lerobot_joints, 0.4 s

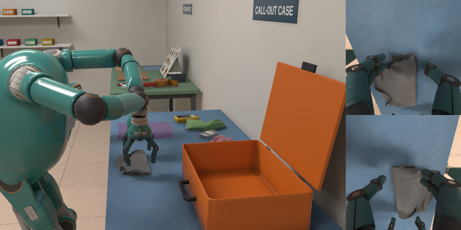R joints 72 68 -65 116 -100 84 64, 414 -228 858, 0 -1 -100, -100 0 0, 75, tips 0 -46 146, 12 45 147, -12 45 147. L joints 105 27 -97 93 -87 66 79, 415 -33 839, 0 0 -100, 99 -13 0, 75, tips 0 46 145, 12 -45 147, -12 -45 147. Torso joints 464. Base. Camera 346 -1591 1419, 13 95 -27, 99 -14 -1
{"right_j1.pos": 71.8, "right_j2.pos": 67.9, "right_j3.pos": -65.2, "right_j4.pos": 116.1, "right_j5.pos": -99.8, "right_j6.pos": 83.7, "right_j7.pos": 63.7, "right_grip.pos": 59, "right_thumb_x.pos": 0.0, "right_thumb_y.pos": -46.4, "right_thumb_z.pos": 145.7, "right_index_x.pos": 11.5, "right_index_y.pos": 45.4, "right_index_z.pos": 146.8, "right_middle_x.pos": -11.5, "right_middle_y.pos": 45.1, "right_middle_z.pos": 146.8, "left_j1.pos": 105.2, "left_j2.pos": 27.2, "left_j3.pos": -97.5, "left_j4.pos": 93.5, "left_j5.pos": -86.8, "left_j6.pos": 66.3, "left_j7.pos": 79.5, "left_grip.pos": 59, "left_thumb_x.pos": 0.0, "left_thumb_y.pos": 46.3, "left_thumb_z.pos": 145.2, "left_index_x.pos": 11.5, "left_index_y.pos": -45.4, "left_index_z.pos": 146.8, "left_middle_x.pos": -11.5, "left_middle_y.pos": -45.2, "left_middle_z.pos": 146.7, "t1.pos": 464.1, "forward.pos": 0.0, "left.pos": 0.0, "turn_left.pos": 0.0}

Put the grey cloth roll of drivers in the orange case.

{"right_j1.pos": 70.9, "right_j2.pos": 67.3, "right_j3.pos": -65.8, "right_j4.pos": 115.5, "right_j5.pos": -101.1, "right_j6.pos": 82.8, "right_j7.pos": 63.6, "right_grip.pos": 59, "right_thumb_x.pos": 0.0, "right_thumb_y.pos": -46.7, "right_thumb_z.pos": 145.7, "right_index_x.pos": 11.5, "right_index_y.pos": 45.4, "right_index_z.pos": 146.7, "right_middle_x.pos": -11.5, "right_middle_y.pos": 45.1, "right_middle_z.pos": 146.7, "left_j1.pos": 103.7, "left_j2.pos": 26.2, "left_j3.pos": -98.4, "left_j4.pos": 92.5, "left_j5.pos": -88.4, "left_j6.pos": 65.1, "left_j7.pos": 79.7, "left_grip.pos": 59, "left_thumb_x.pos": 0.0, "left_thumb_y.pos": 46.1, "left_thumb_z.pos": 145.6, "left_index_x.pos": 11.5, "left_index_y.pos": -45.1, "left_index_z.pos": 146.8, "left_middle_x.pos": -11.5, "left_middle_y.pos": -45.1, "left_middle_z.pos": 146.8, "t1.pos": 464.2, "forward.pos": 0.0, "left.pos": 0.0, "turn_left.pos": 0.0}
